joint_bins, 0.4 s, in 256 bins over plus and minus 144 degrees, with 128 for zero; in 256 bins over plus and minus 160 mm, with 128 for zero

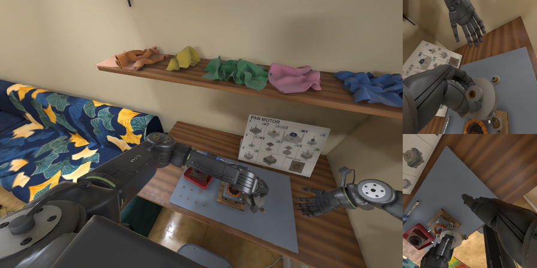R joints 80 72 -110 100 119 -51 99, 438 -260 218, 0 94 -34, 0 -34 -94, 25, tips 58 74 73, 27 108 93, 5 115 98, -17 109 94, -38 91 81. L joints 63 13 -99 100 34 -54 50, 409 -122 161, 0 0 -100, -60 80 0, 29, tips 13 -16 104, 21 -58 105, 6 -58 105, -8 -36 47, -18 -35 43. Torso joints 841. Base. Camera 131 25 753, 66 23 -71, 33 -94 0

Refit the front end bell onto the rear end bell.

128 128 128 128 128 128 128 80 128 128 128 128 128 128 128 128 128 128 128 128 128 128 128 130 135 128 131 131 131 125 47 128 128 128 128 128 128 128 128 128 128 128 128 128 128 128 127 128 128 128
